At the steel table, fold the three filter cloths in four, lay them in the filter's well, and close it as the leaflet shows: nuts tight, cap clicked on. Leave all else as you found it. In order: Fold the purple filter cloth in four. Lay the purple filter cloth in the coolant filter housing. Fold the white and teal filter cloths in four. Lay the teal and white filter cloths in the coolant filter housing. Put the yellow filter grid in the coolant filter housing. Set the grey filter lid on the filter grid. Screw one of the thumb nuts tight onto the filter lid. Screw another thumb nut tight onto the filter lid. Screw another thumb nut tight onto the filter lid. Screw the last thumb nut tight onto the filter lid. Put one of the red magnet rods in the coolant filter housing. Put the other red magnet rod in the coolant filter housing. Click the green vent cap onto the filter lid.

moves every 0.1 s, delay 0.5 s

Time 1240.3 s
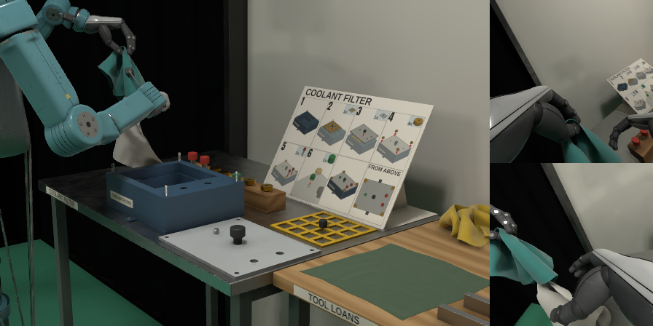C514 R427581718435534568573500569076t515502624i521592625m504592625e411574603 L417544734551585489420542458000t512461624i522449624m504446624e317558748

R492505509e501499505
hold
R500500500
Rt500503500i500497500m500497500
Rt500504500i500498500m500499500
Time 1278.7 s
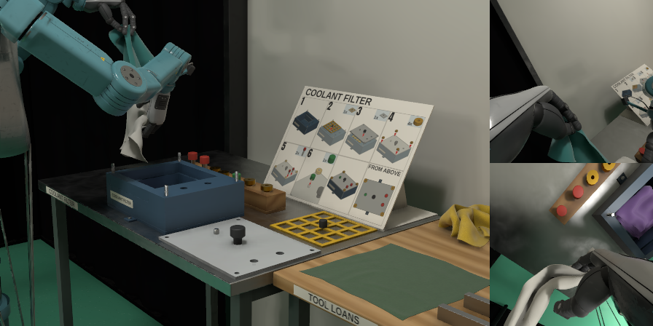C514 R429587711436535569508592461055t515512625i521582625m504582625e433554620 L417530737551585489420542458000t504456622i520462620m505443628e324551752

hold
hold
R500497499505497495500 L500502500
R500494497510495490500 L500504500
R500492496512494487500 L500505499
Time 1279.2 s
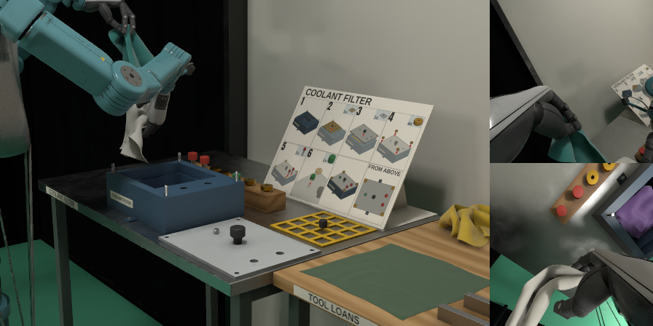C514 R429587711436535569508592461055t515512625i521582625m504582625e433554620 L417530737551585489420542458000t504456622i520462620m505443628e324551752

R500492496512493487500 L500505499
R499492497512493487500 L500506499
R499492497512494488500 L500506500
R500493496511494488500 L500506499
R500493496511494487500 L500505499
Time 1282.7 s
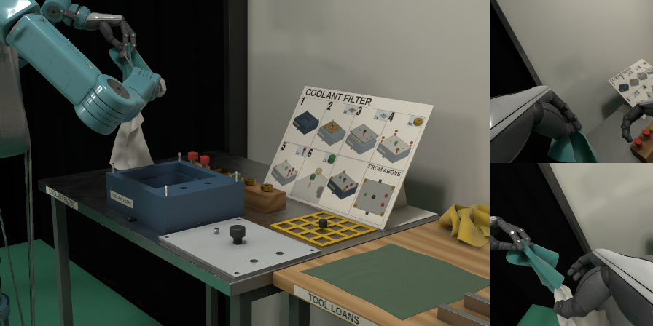C514 R427570710436534569573500568055t515512625i521582625m504582625e431558588 L417543736551585489420542458000t504456622i520462620m505443628e318557749

hold
hold
hold
R502508510501501501500t500499500i500501500m500501500
R503517520503503502500t500498500i500502500
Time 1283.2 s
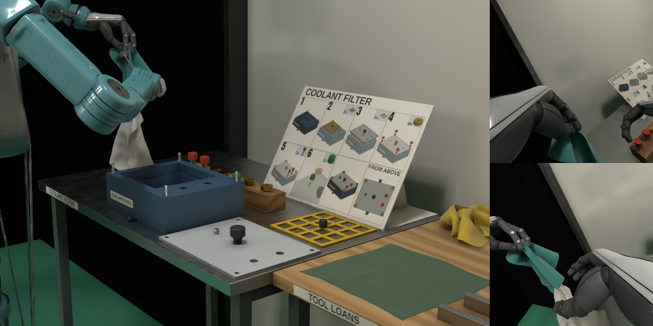C514 R427569710436534569573500568055t515512625i521582625m504582625e431558588 L417543736551585489420542458000t504456622i520462620m505443628e318557749

R503521524503504503500
R503520524503504503500t500498500i500502500m500502500 L500500500
R503519524503504503500
R502519523503504503500i499500500m500501500e501500524
R496515521i500499500e497502521
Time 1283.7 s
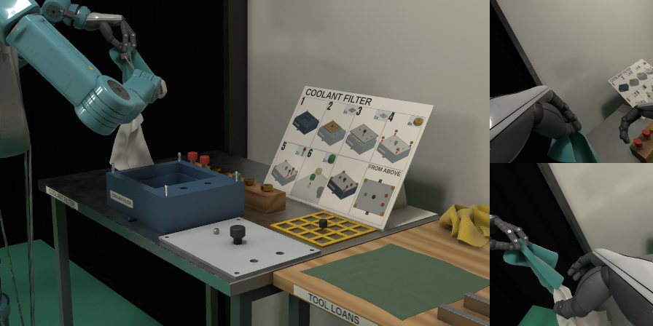C514 R427572712436532570574500568055t515512625i521582625m504582625e431558590 L417542736551585489420542458000t504456622i520462620m505443628e318557749

R491509518t500501500e488509518
R486507517t500505500i500497500m500498500
R486506517t500501500i500499500
R486507518t500502500i500498500
R487506516t500501500i500497500m500497500
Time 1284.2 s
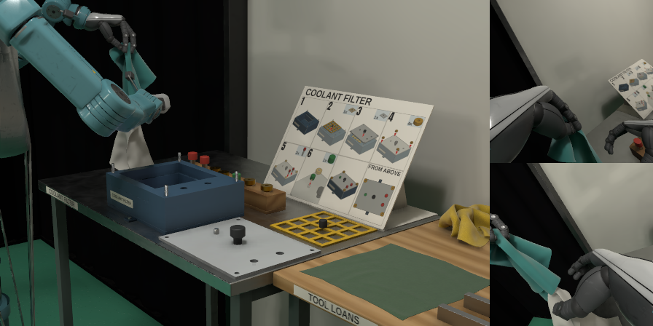C514 R428582725439525576578500563059t515510625i521584625m504584625e429562602 L417543736551585489420542458000t504456622i520462620m505443628e318557749

R491503509t500502500i500498500m500499500
R497500503t501511498i500493499m500496499
R499498500t500504500i500496500m500496500
R499498499t500504500i500495500m500495500
R499499499t499502500i500496500m500496500
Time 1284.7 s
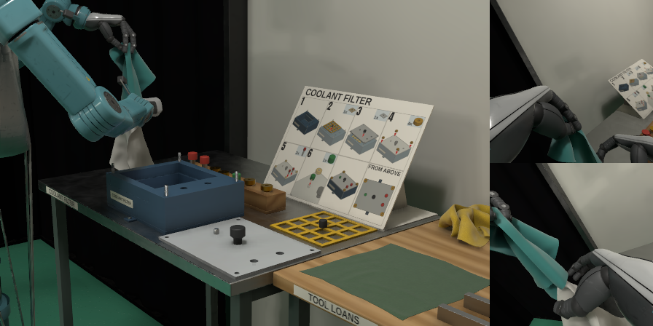C514 R422585734439525576578500562055t515512625i521582625m504583625e422567612 L417543736551585489420542458000t504456622i520462620m505443628e318557749

R499499499t500503500i500496500m500495500
R499499499t500504500i500496500m500495500
R499498499t500506500i500496500m500493500
R499498499t500504500i500496500m500495500
R499498499t500504500i500496500m500495500
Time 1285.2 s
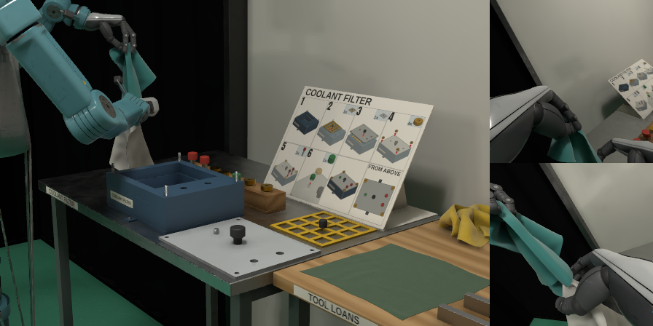C514 R419585736440525576578500562042t515519624i521575625m504577625e418569614 L417543736551585489420542458000t504456622i520462620m505443628e318557749

Rt500504500i500496500m500495500
R499500500i500496500
Rt500507498i500495499m500498499
Rt502520494i500487497m500494498
Rt503530488i499481493m500490496
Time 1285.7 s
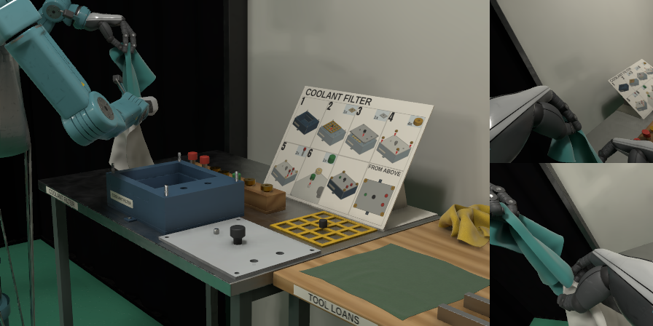C514 R419584736440525576578500562029t515525624i521569625m504569625e417570613 L417543736551585489420542458000t504456622i520462620m505443628e318557749

R500499500t503527488i499483493m500490496
Rt502521491i499483493m500492498
Rt502515493
R499499500t503515494i499482493m501495499
Rt503516493i499481493m501494498
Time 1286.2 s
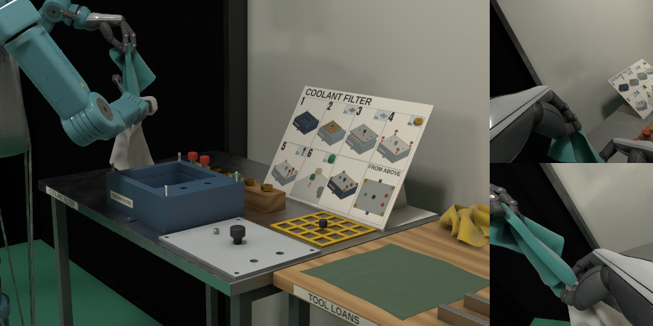C514 R418584736440525576578500562014t516534623i521561624m504564624e417570613 L417543736551585489420542458000t504456622i520462620m505443628e318557749

Rt503517492
Rt503518491i499480492m500493497
Rt503519490m500492497
Rt503520490
Rm501492497
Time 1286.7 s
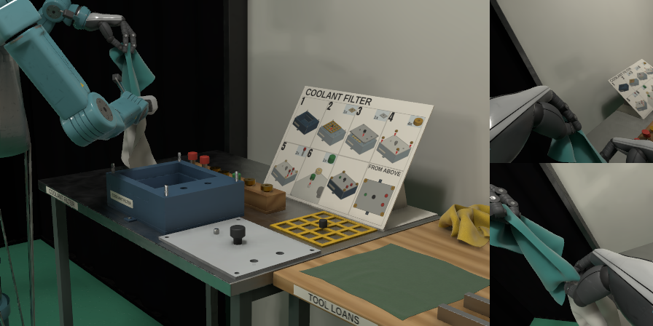C514 R418584736440525576578500562000t516547619i521558624m504556623e417570613 L417543736551585489420542458000t504456622i520462620m505443628e318557749

Rt503521490
Ri495483493m500492497
hold
Rt502522489m500491496
Rm501490496
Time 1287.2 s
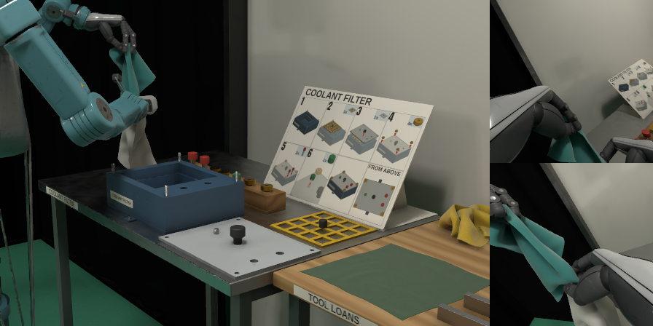C514 R418583736440525576578500562000t516546620i525554624m504554623e417570613 L417543736551585489420542458000t504456622i520462620m505443628e318557749

hold
hold
Rt503522488m501490495
hold
hold
